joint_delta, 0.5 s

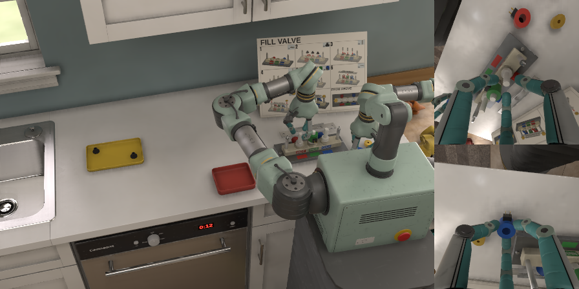R joints 92 39 -93 124 -123 106 162, 403 -150 37, 0 0 -100, 36 93 0, 26, tips 0 -22 146, 19 10 146, -18 10 147. L joints 92 21 -80 102 -130 125 109, 464 51 105, 0 0 -100, 33 94 0, 33, tips 0 25 146, 21 -12 146, -21 -12 146. Torso joints 369. Base. Camera -803 542 1312, 72 -11 -69, -17 -99 -2

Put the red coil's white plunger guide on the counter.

R490499496500490494504485t500507497i490493495m512494494 L451503485513470465522501t500500501i500499500m499500500 B500500500
